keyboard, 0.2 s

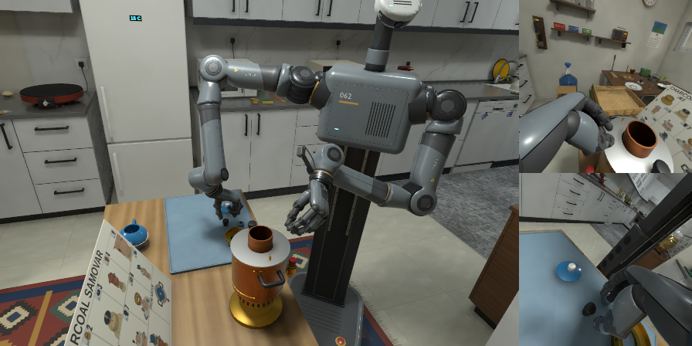R -92 712 997, -1 100 0, 86 1 52, 36, tips 16 20 124, 26 73 125, 6 73 125, -13 40 67. L 106 497 659, -67 71 -24, -33 0 94, 5, tips 16 -36 124, 24 -57 124, 6 -57 125, -13 -41 66. Base. Camera 781, 2 47 88, 100 -5 0

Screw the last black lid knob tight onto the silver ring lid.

R> a2 w10 e1 L> a8 w6 e1 B 2 0 0.6
